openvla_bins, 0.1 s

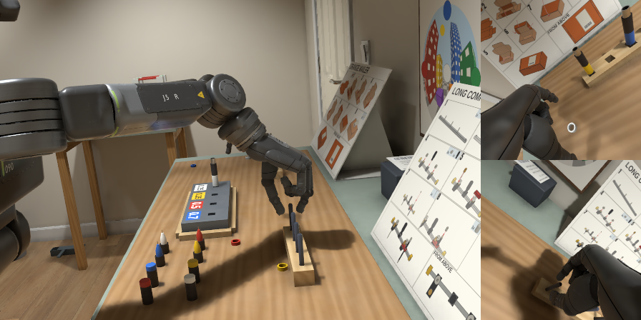R 87 80 844, 10 97 24, 100 -10 -2, 9, tips 15 30 124, 15 64 125, 6 44 74, -10 41 66, -22 39 59. L 23 -35 1489, 10 97 24, -100 10 2, 72, tips 15 13 123, 15 -106 124, 7 -44 74, -10 -40 66, -22 -40 59. Base. Camera 371, -10 -97 -24

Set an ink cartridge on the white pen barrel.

128 128 128 128 128 128 11 128 132 128 128 124 128 128 128 128 128 128 128 128 128 128 128 128 128 128 128 128 192 128 128 128 128 128 128 128 128 128 128 128 128 128 128 128 128 128 128
